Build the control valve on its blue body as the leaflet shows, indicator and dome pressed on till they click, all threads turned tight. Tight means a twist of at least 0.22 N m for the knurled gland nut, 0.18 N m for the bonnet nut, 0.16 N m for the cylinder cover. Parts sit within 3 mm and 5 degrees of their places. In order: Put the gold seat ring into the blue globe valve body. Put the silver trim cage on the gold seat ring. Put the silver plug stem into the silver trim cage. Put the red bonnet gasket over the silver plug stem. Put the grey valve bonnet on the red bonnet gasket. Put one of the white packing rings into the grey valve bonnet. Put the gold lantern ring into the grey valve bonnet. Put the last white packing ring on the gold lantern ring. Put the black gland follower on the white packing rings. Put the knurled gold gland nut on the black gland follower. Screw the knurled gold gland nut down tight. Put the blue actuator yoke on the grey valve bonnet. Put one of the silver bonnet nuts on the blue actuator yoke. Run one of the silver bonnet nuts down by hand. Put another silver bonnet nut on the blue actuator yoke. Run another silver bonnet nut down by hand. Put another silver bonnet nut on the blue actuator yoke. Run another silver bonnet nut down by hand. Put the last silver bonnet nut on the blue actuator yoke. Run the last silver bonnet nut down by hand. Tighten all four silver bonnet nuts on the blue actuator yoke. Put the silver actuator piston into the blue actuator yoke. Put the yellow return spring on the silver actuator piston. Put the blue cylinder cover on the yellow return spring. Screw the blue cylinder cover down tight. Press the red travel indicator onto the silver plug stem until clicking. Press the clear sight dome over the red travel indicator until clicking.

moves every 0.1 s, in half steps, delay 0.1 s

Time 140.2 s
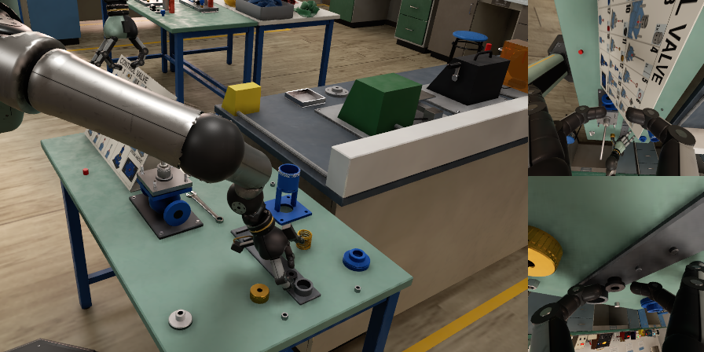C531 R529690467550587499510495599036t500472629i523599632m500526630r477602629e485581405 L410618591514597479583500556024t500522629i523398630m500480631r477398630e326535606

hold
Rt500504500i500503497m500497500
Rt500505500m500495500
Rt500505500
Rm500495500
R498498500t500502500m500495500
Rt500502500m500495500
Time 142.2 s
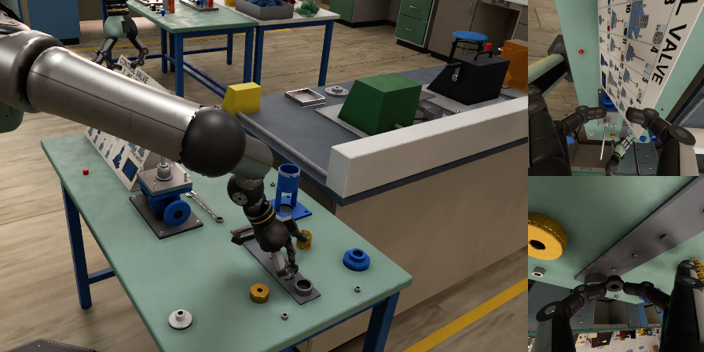C531 R529685467550586499510495599021t500478629i523592638m500517630r477591638e486578404 L410618591514597479583500556024t500522629i523398630m500480631r477398630e326535606

hold
R475484513500478500500
R453470528500456500500
R444464531500448500500
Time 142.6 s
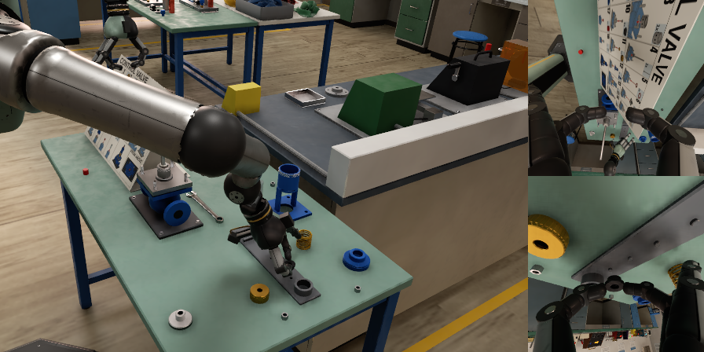C531 R525683469550587505499495600021t500478629i523594636m500517630r477590639e486577403 L410618592514597479583500556024t500522629i523398630m500480631r477398630e326535606

R442464533500446500500i500501499e494472466
R440460537500442502500t500503499m500496499r500499501
R436454541498436502500i500499500m500495498r500497502
R434448545498430500500t500504498i500499501r500495503
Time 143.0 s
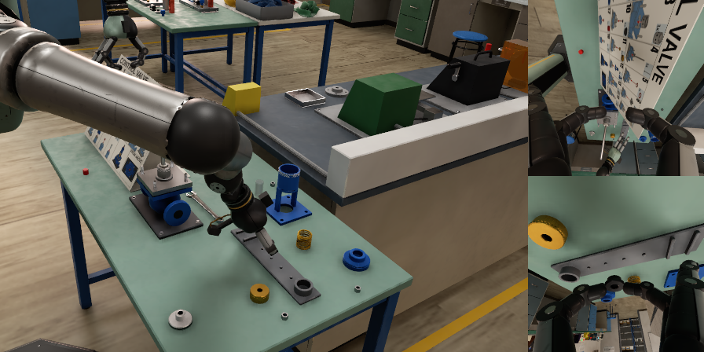C531 R512674477543587524458496590021t500478629i523593637m500517630r477590639e484571394 L410618591514597479583500556024t500522629i523398630m500480631r477398630e326535606

R432442547500426500500i500499501m500494497r500493504
R434438547500426502500i500499500r500493504
R436434547498426502500t500505498i500499501m500493497r500494503e502468494
R438434545498426500500r500495502e506464508
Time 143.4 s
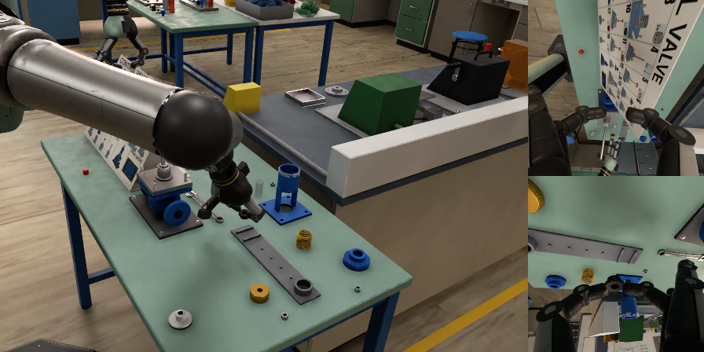C531 R497661488524587543416497554021t500478629i523590639m500517631r477583643e482566388 L410618591514597479583500556024t500522629i523398630m500480631r477398630e326535606

R440432547498426500500i500496503
R442430547500426502500i500497502r500498501
R444428547500426502500i500499501
R446428547498426500500
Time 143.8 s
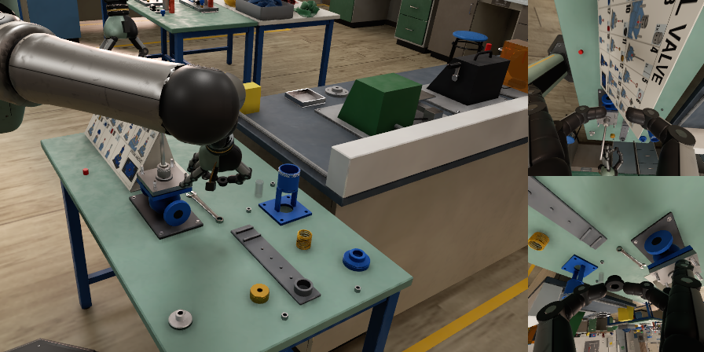C531 R485648497501587549400498507021t500479629i523588641m500517631r477579644e483559390 L410618591514597479583500556024t500522629i523398630m500480631r477398630e326535606

R446426549498428500500e521452571
R444426549500436500500
R440426549500448500500
R436430549500470500500t500504498i500501499m500494497
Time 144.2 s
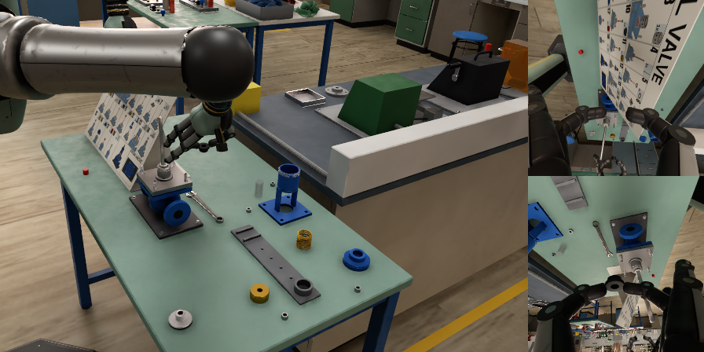C531 R471630509475587542413498451020t500479629i523588641m500517631r477578645e487549403 L410618592514597479583500556024t500522629i523398630m500480631r477398630e326535606

R432436549500488500500t500502499i500503498m500496499r500503498
R426446548i500504497r500507497
R424462548r500509495e501472566
R430482543i500504497m500496498r500508496
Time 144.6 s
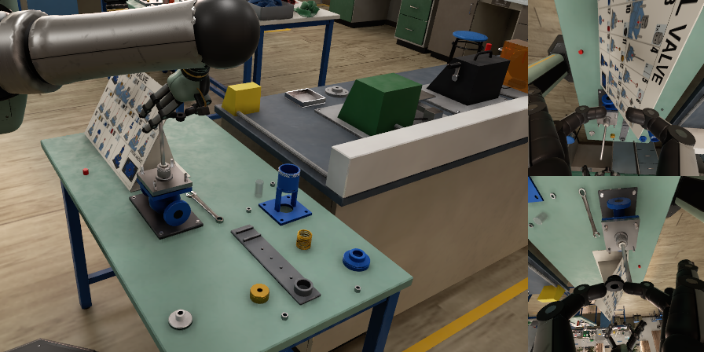C531 R457619518471588539418498443021t500479629i523590639m500517631r477580644e488542416 L410618591514597479583500556024t500522629i523398630m500480631r477398630e326535606

R442500533t500503499i500501499m500495498
R467508516
R490506502t500502499m500496498r500502499
hold
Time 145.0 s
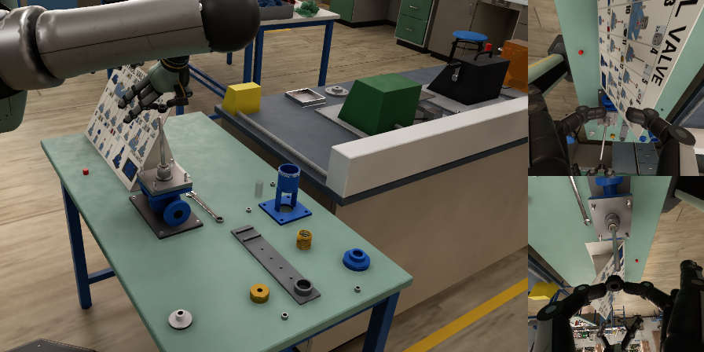C531 R445618526471588538418498443020t500479629i523592638m500517631r477588640e488540427 L410618592514597479583500556024t500522629i523398630m500480631r477398630e326535606

R500500496i500499501r500502499
R498500498
hold
Ri500501499
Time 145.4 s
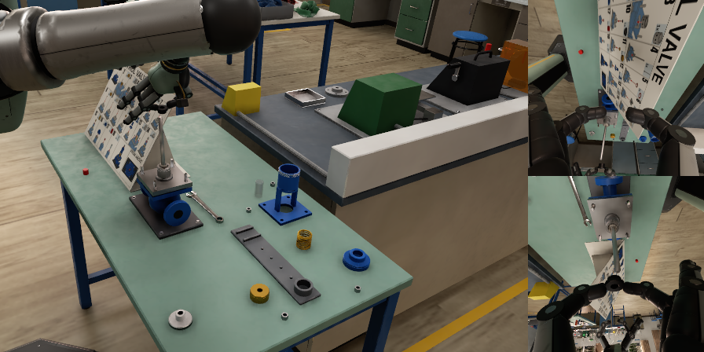C531 R445618526471588539418498443020t500478629i523592638m500517631r477591639e488540427 L410618591514597479583500556024t500522629i523398630m500480631r477398630e326535606

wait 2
Ri500499500
hold
R500500496
hold
R498498496
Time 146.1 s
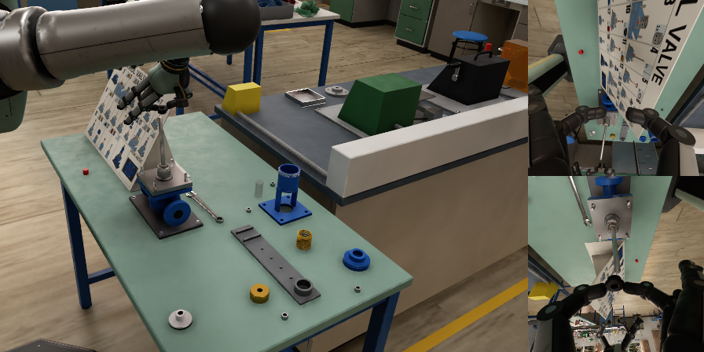C531 R445618526471588539418498443020t500478629i523591638m500517631r477591638e488540427 L410618592514597479583500556024t500522629i523398630m500480631r477398630e326535606

R498498496
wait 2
R496502496500500502500
R496504494498500504500
R496506492
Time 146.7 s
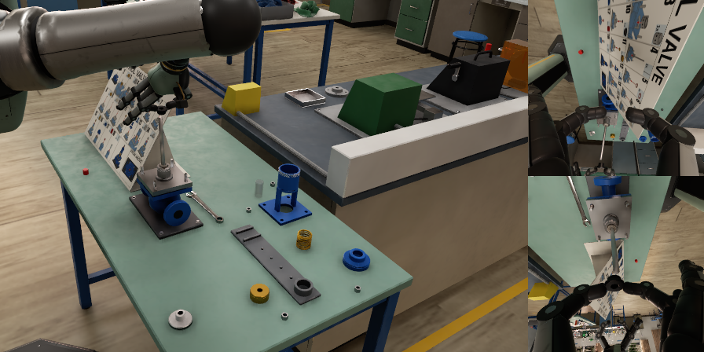C531 R444619525470587538418497443020t500478629i523591638m500517631r477591639e488541426 L410618592514597479583500556024t500522629i523398630m500480631r477398630e326535606

R496508492498498502500
R496508494
R498508496
R498508498
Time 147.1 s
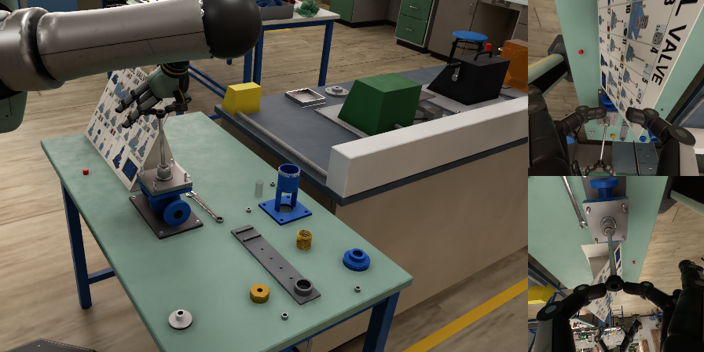C531 R444620524469588537418495443020t500478629i523591638m500517631r477591639e489542426 L410618592514597479583500556024t500522629i523398630m500480631r477398630e326535606

R498508498
hold
hold
R500500496
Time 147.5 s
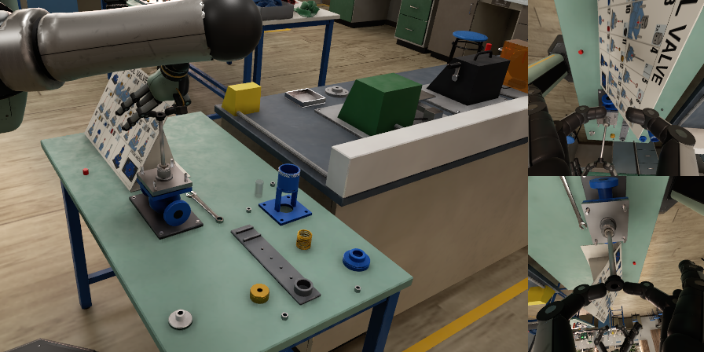C531 R444622524469588537418495443020t500478629i523591638m500517631r477591639e489543427 L410618592514597479583500556024t500522629i523398630m500480631r477398630e326535606

hold
hold
hold
R502524500
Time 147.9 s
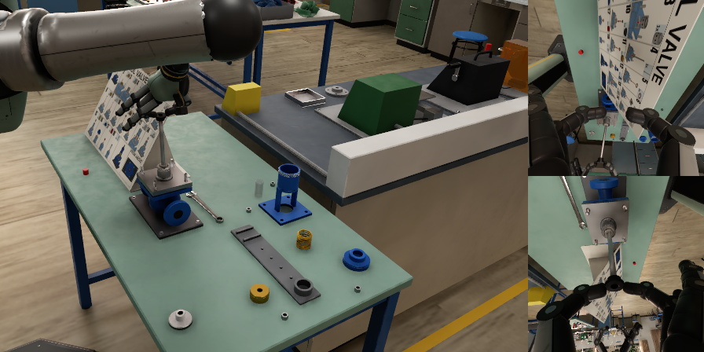C531 R444622524469588537418495443020t500478629i523591638m500517631r477591639e489543427 L410618592514597479583500556024t500522629i523398630m500480631r477398630e326535606

R504550500
R506562500
R504566500e506534510
R500574498e503540514
